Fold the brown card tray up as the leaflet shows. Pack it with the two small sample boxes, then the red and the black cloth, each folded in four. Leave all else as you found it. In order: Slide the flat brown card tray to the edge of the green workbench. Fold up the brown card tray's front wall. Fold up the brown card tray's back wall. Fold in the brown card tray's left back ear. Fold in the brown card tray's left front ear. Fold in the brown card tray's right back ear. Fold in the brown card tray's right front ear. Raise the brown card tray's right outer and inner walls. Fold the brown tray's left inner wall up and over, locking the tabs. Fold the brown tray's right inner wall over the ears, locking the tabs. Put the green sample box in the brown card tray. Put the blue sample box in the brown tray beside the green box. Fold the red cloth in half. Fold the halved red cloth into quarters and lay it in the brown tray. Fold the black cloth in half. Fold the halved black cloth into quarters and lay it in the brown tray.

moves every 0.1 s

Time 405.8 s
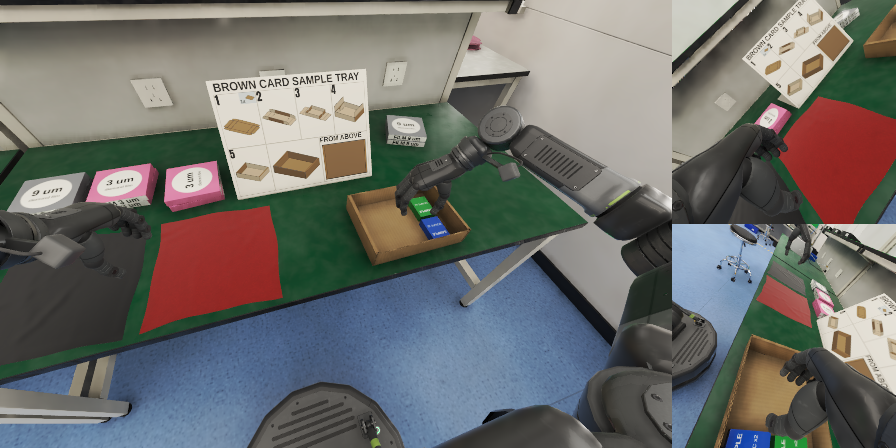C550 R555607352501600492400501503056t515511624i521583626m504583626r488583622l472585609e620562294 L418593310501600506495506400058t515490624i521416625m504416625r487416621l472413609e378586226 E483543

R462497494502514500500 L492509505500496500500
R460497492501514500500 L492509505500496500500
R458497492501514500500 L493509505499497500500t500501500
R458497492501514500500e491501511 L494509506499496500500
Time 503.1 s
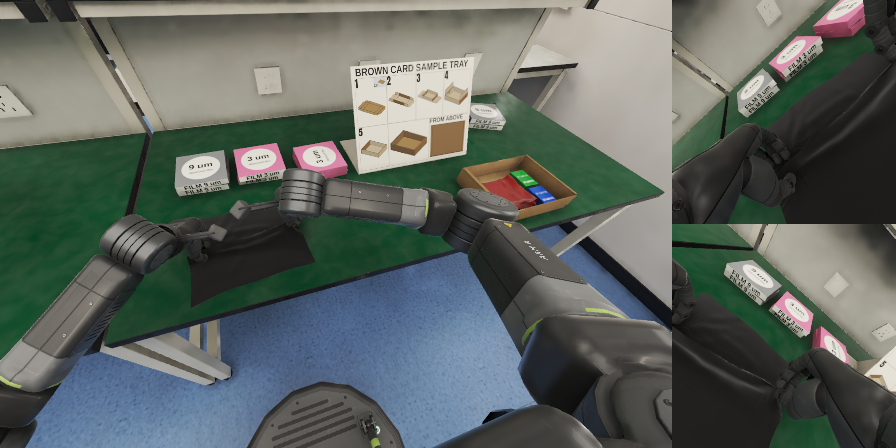C551 R479619348499600501466498594000t516546622i521559625m505555624r487553622l472555609e567579320 L429629332500600502525502403022t516468622i521432624m504429624r488431622l472430609e397604242 E483543

L501503498t500504502i500500501r500504500l500503500
Lt500504501l500503500
L501504498m500501500r500503500l500503500
hold
Lm500501500
Lt499505501i500498500m500499500r500497500l500497500
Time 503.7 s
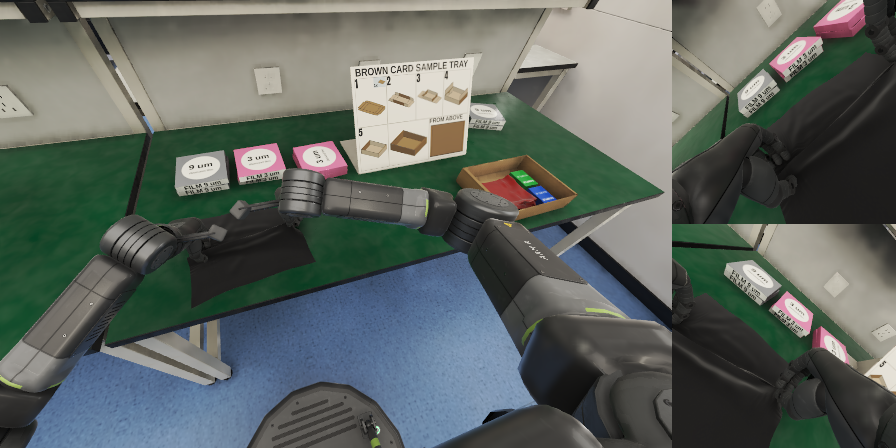C551 R479619349499600501466498594000t516546622i521559625m505555624r487553622l472555609e567579320 L429629332500600502525502403024t516470623i521432625m504431625r488436622l472434609e397604242 E483543

Lt499507501i500497500m500498500r500493500l500493500
Li500496500m500497500r500493500l500493500
Lt500508502m500498501
Lt500509502i501497501m500498501
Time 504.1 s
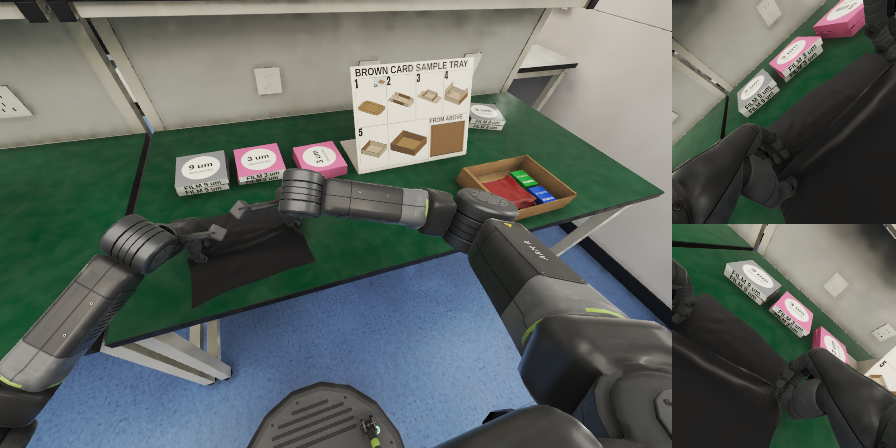C551 R479619349499600501466498594000t516546622i521559625m505555624r487553622l472555609e567579320 L429629332500600502525502403028t515472623i521430625m504429625r488429622l472427609e397604242 E483543

L500504498t500503501i500499501r500504500l500504500
Lt500497500i500503500m500501500r500505500l500505500
Lt501490498i500506499m500503499
L501504498t501484496i500509498m500505499
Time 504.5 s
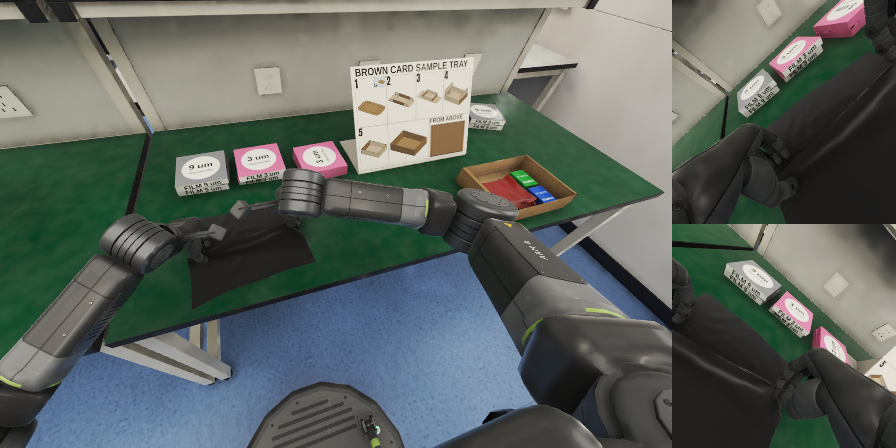C551 R479619349499600501466498594000t516546622i521559625m505555624r487553622l472555609e567579320 L429629332500600502525502403025t515471623i521431625m504430625r488433622l472431609e397604242 E483543

Lr500502500l500502500
L501503498t500495499r500503500l500503500
Lt500503502i500500501l500503500
Lt499506502i500499501m500500501r500502500l500503500
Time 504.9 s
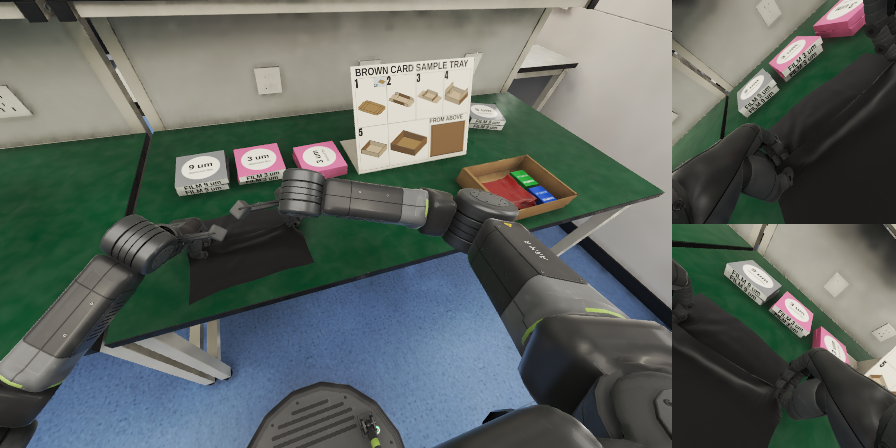C551 R479619348499600501466498594000t516546622i521559625m505555624r487553622l472555609e567579320 L429629332500600502525502403009t516460621i521437624m504434624r488436622l472434609e397604242 E483543

L501503498t499506502i500498501r500502500
Lr500502500l500502500
Lt500504501
Li500497501
Lt500505502
Lm500499501
hold
Lt499505501r500499500l500499500
Li500500501m500501501r500498500l500497500
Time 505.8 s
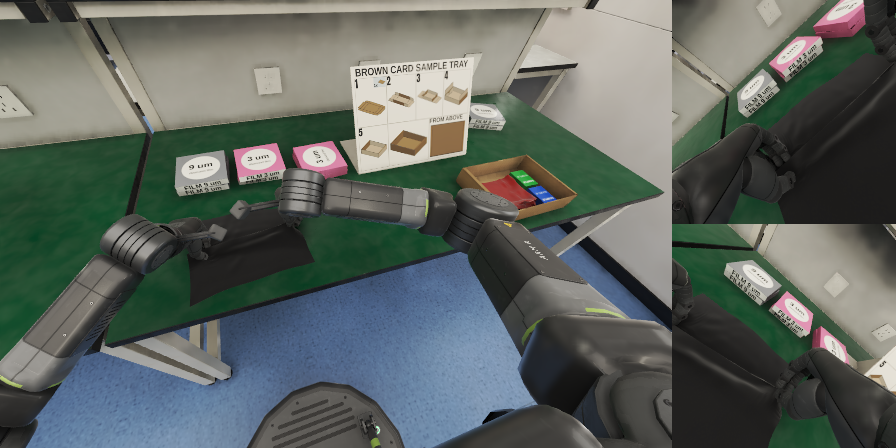C551 R479619349499600501466498594000t516546622i521559625m505555624r487553622l472555609e567579320 L429629332500600502525502403014t516465623i521436625m504434625r488438622l472436609e397604242 E483543

Lt500501500i500499500m500499500r500501500l501500500
Lt500496499i500501500m500501500l500501500
Lt501492498i500503499
Lt501489497i500505499m500502499
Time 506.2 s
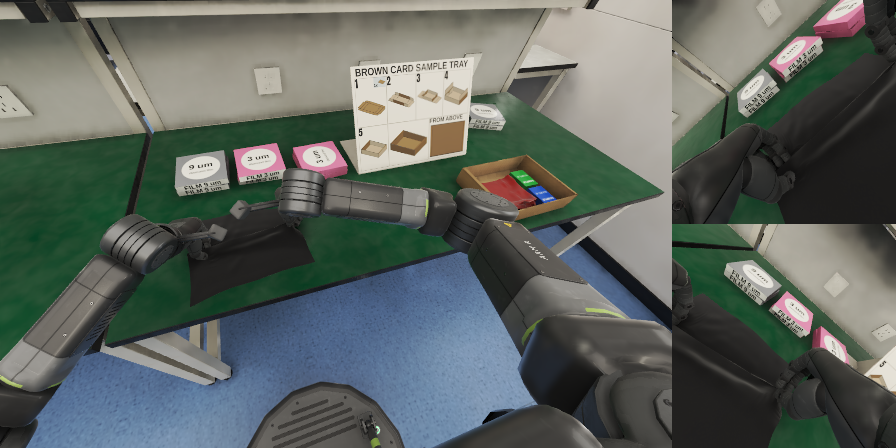C551 R479619349499600501466498594000t516546622i521559625m505555624r487553622l472555609e567579320 L429629332500600502525502403011t516462622i521437624m504435624r488439622l472436609e397604242 E483543

Lt502484495i500508498m500504499l500501500
Lt502483493i500509497m500505499
Lt502484492i500510496m500506498r500501500l500502500
L501504498t502483491i499511496r500502500
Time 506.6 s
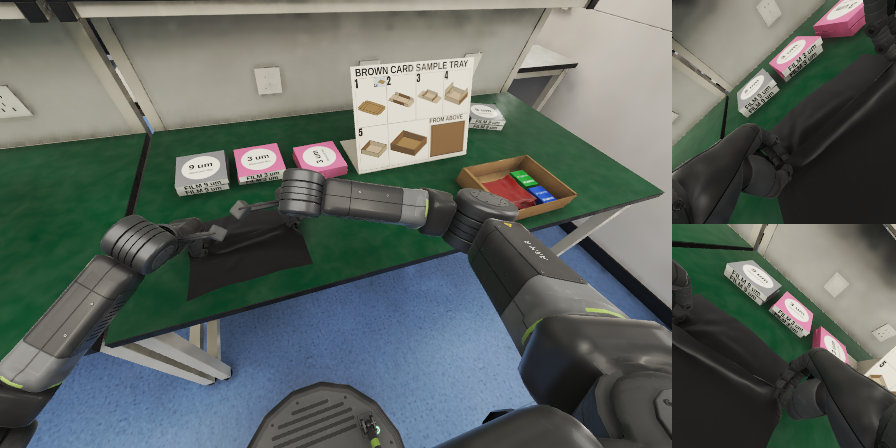C551 R479619349499600501466498594000t516546622i521559625m505555624r487553622l472555609e567579320 L429629332500600502525502403000t517454620i521440624m504439624r488439621l472437609e397604242 E483543

Lt502483491i499512496m500505498
Lt502482491i499513496l500501500
L500504498m500505499
Lm500505499r500501500l500501500
Lt502481490i500514495m500506498l500501500
Lr500502500l500502500
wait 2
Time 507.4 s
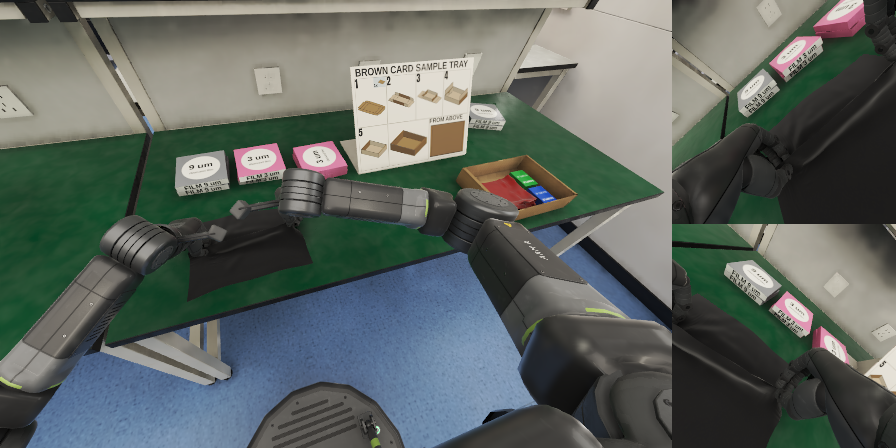C551 R479619349499600501466498594000t516546622i521559625m505555624r487553622l472555609e567579320 L429629332500600502525502403000t517454620i522440624m503440624r488443621l472441609e397604242 E483543

L501504498
hold
L501503498
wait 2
L501499499i499515495m501506498
R500498499 L501494499499501500500
R500497499500499500500 L501490499t502481490
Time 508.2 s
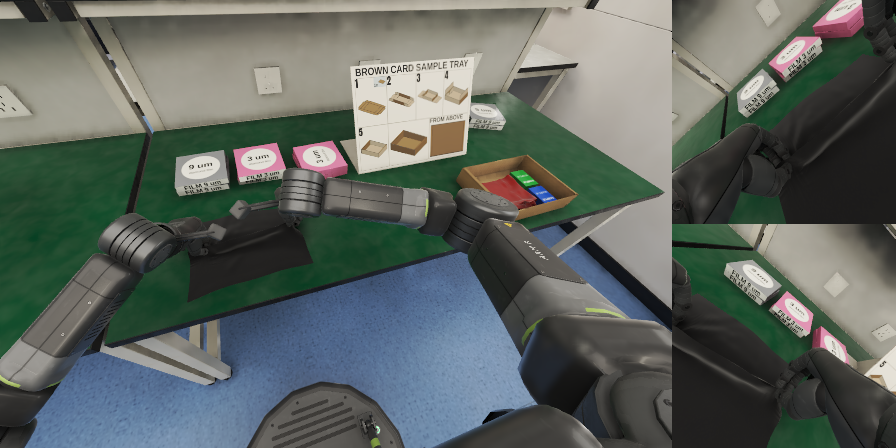C551 R479619348499600501466498594000t516546622i521559625m505555624r487553622l472555609e567579320 L429628331500600501524501403000t517452620i522439625m504442623r488443621l472441609e397603242 E483543

R500496499 L500486499t502481490i498516494r500501500l500501500
L500485499m500504498
R501497499 L501485499500501500500
L501487499499501500500i499517494
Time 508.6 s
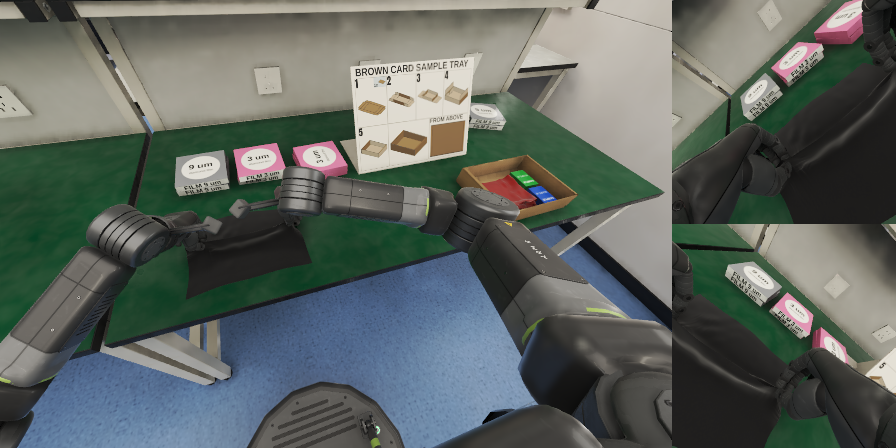C551 R479618348499600501465498594000t516546622i521559625m505555624r487553622l472555609e567579320 L429622331500600501524501403000t517451620i521439625m504443623r488444621l472442609e396602244 E483543

R501497500500499500500 L501488500t502482491
L501491500m500504499
Ll500501500
Lt502482490i499518493m500505498r500501500
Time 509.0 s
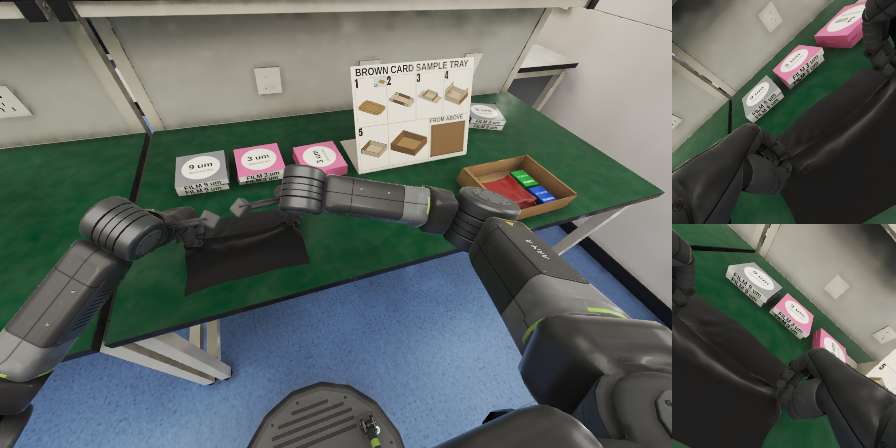C551 R479617348499600501465499594000t516546622i521559625m505555624r487553622l472555609e567579320 L429620331500600500523500403000t517451620i521438625m504443624r488444621l472443609e396601245 E483543

Lt502481490i499519493
Lm501505498
hold
Lr499501500l500501500
Lm500506498
R500497499 L500497500r500501500
R500494500 L500493500
R499489502 L499488501t502480489
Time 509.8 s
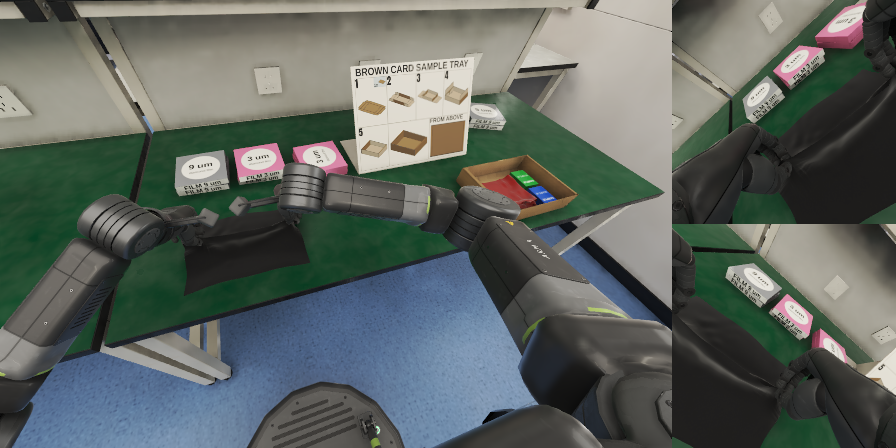C551 R479616349499600501465499594000t516546622i521559625m505555624r487553622l472555609e567578320 L429619332500600500524500403000t517451620i521438626m504444624r488446621l472444609e396600246 E483543

R499486503499499500500 L499484502500501500500i499520492
R499485504499499499500 L499482504
R499485505e497489504 L499482504500501500500l500501500
R499485505e497488504 L499483505
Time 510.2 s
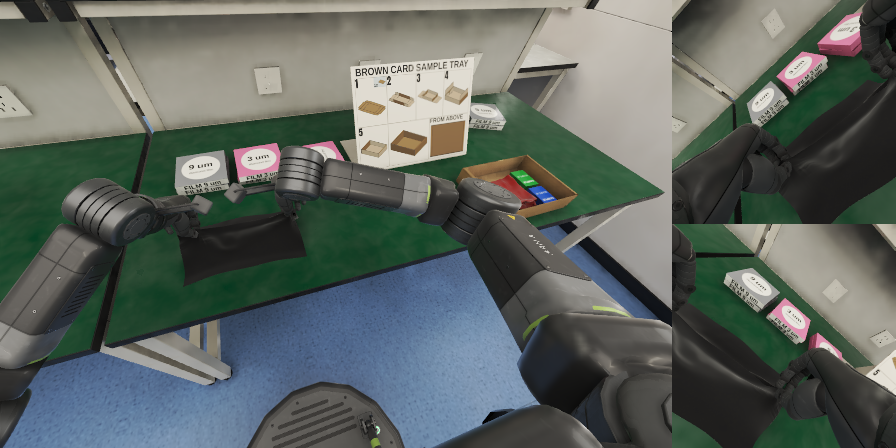C551 R478611351500600500464500593000t516546622i521559625m505555624r487553622l472555609e566575322 L428612333500600500522500403000t517450620i520438626m504444624r488446621l472444609e396598248 E483543

R499485505500499500500 L499484505500501500500
R498486506 L499484505
R498486507 L498484506
R498486508 L497485507
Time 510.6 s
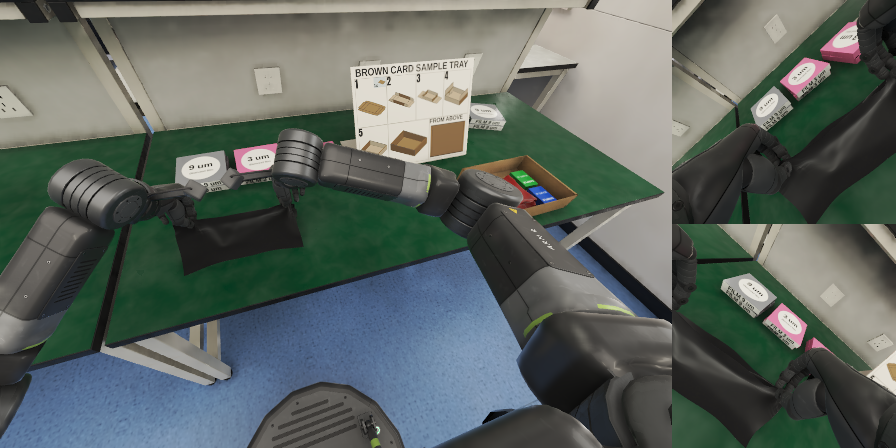C551 R477606353500600500463500593000t516546622i521559625m505555624r487553622l472555609e565572323 L427607336500600500522500402000t517450620i520438626m504444624r488446621l472445609e396595252 E483543

R498487508 L497485508
R497488508 L497486509
R497488509 L497486510
R497487510 L497487510
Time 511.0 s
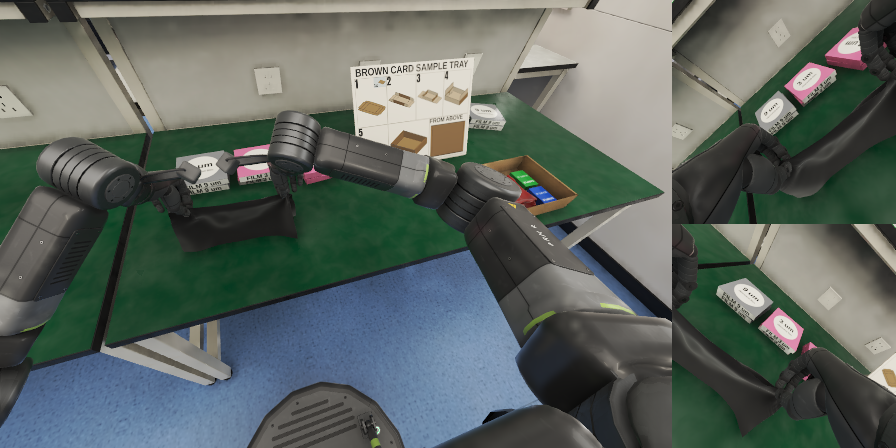C551 R476601357500600500463500593000t516546622i521559625m505555624r487553622l472555609e563569324 L426602340500600500522500402000t517450620i520438626m504444624r488446621l472445609e396592256 E483543

R497488511 L497487511
R496489511 L497488512
R496489512 L497488513
R497490510 L497489512
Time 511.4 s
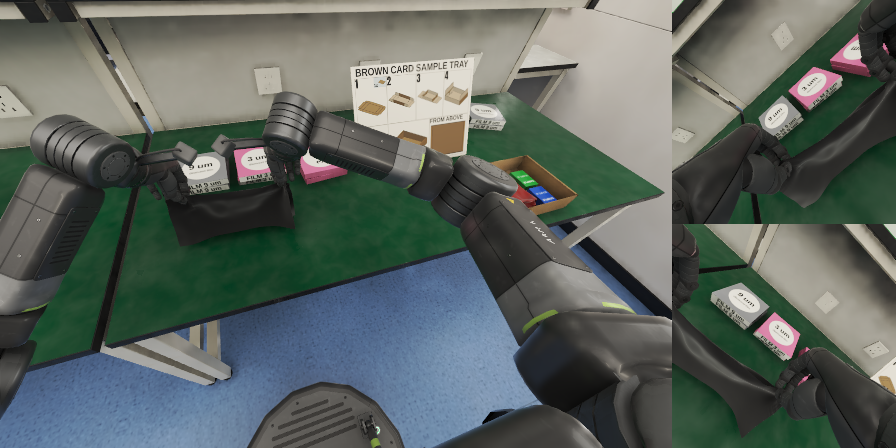C551 R474597362500600500463500593000t516546622i521559625m505555624r487553622l472555609e560567324 L425597345500600500522500402000t517450620i520438626m504444624r488446621l472445609e398589260 E483543

R498493508 L497491509
R499496504 L498495505
R500497502
hold
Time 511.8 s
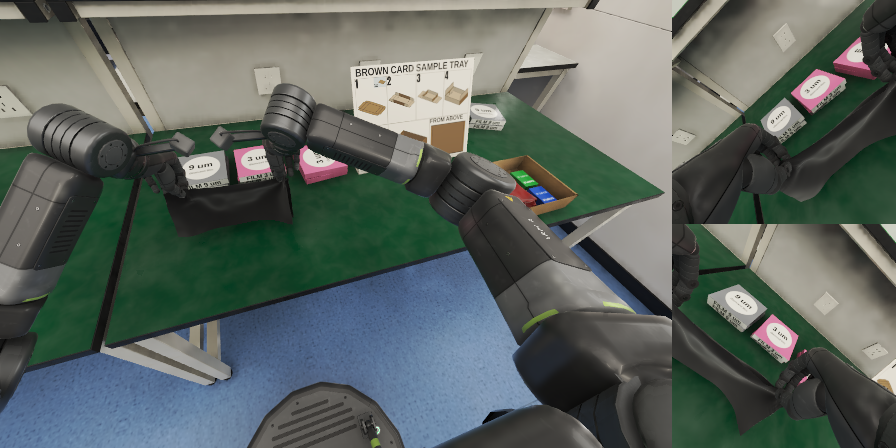C551 R474596364500600500463500593000t516546622i521559625m505555624r487553622l472555609e559566325 L424596347500600500522500402000t517450620i520438626m504444624r488446621l472445609e398587262 E483543

hold
hold
hold
hold
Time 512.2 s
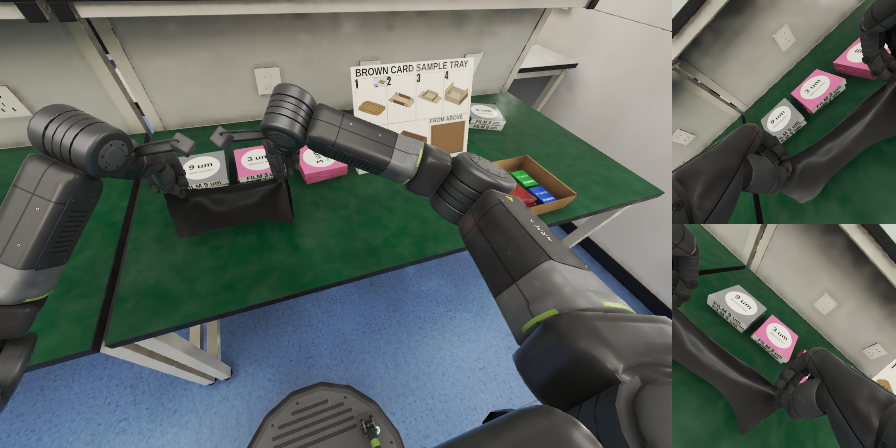C551 R474596364500600500463500593000t516546622i521559625m505555624r487553622l472555609e559566325 L424596347500600500522500402000t517450620i520438626m504444624r488446621l472445609e398587262 E483543

hold
hold
hold
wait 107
R501502499 L501502499
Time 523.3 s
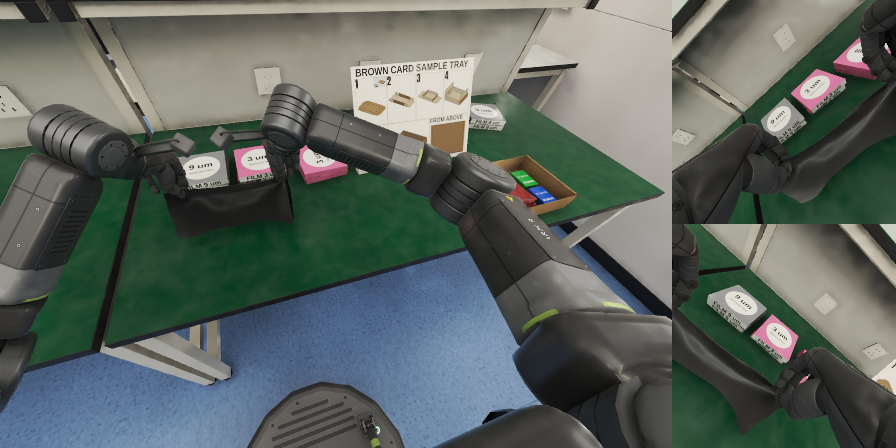C551 R474596364500600500463500593000t516546622i521559625m505555624r487553622l472555609e559566325 L424596347500600500522500402000t517450620i520438626m504444624r488446621l472445609e398587262 E483543

R501506498 L501505498
R502509497 L501508497
R502509495500500501500 L501508496501500500500
R503507493501500501500 L502507493502500500500
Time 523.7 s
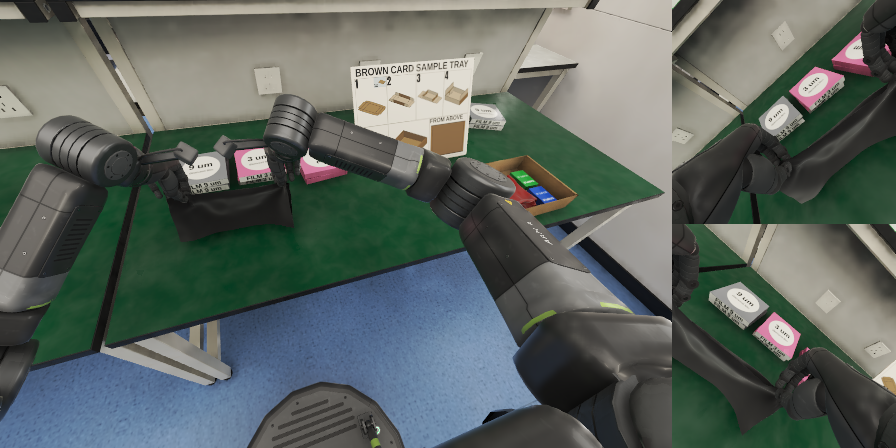C551 R474600362500600500463500593000t516546622i521559625m505555624r487553622l472555609e560568324 L424599346500600501522501402000t517450620i520438626m504444624r488446621l472445609e398589261 E483543

R504505490502500501500 L503505489502500501500
R506503487503500501500 L504503486503500501500
R506503484503500501500 L506503484503500501500
R506502483503500501500m500494498e510502499 L506502483503500500500
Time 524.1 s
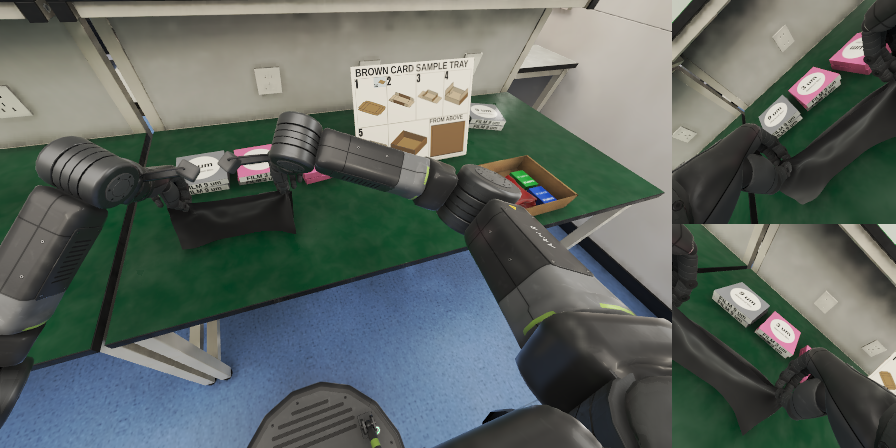C551 R476601358498600504463495593000t516546622i521559625m505555624r487553622l472555609e563570323 L426601341499600505522505403000t517450620i520438626m504444624r488446621l472445609e397592256 E483543

R506502483502500501500 L506502482502500501500
R506502484503500501500 L505502483503500501500e493504487
R506503484503500501500i499482493 L506504484503500501500
R506505485503500501500t503524487 L505505486504500500500
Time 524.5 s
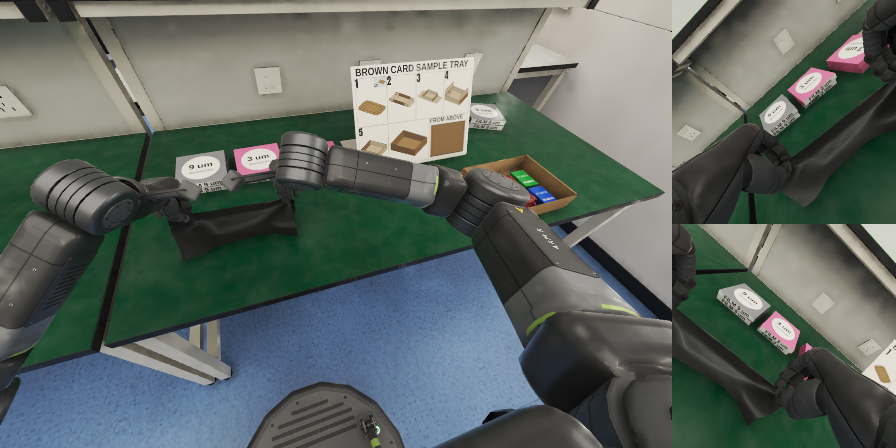C551 R478603352497600508463491593000t517546622i523559625m504554624r487553622l472555609e567571323 L428603335498600509522509403000t517450620i520438626m504444624r488446621l472445609e394594251 E483543

R505506486503500501500i498482493 L505506487504500500500
R504507487504500502500t502523488r500499500l501499500 L504506487504500501500
R504508487504500502500 L504507487504500501500
R505509487504500501500 L504508487504500501500
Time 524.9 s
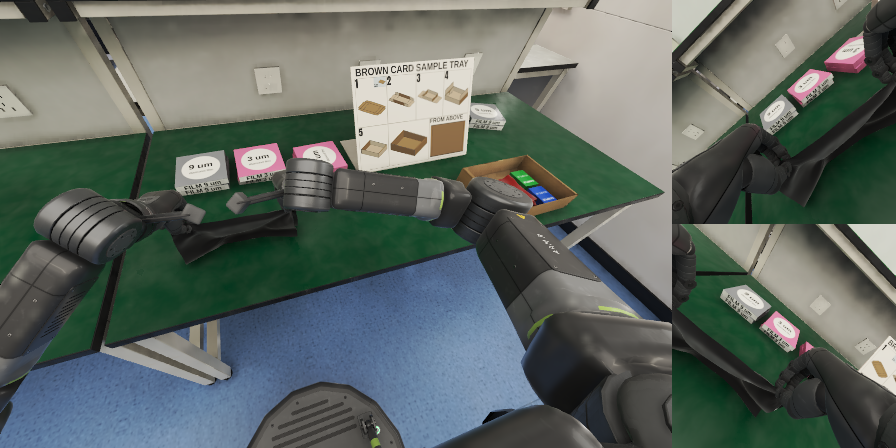C551 R480606347494599513463486592000t516547622i522559626m504554624r487552622l473554609e570574321 L429606330497599514522515404000t517450620i520438626m504444624r488446621l472445609e393597245 E483543

R505508487504500501500 L504509488504500501500
R505509487504500502500 L505509488504500501500
R504509488504500502500 L505509487504500501500
R504509488504500501500 L504509487504500501500
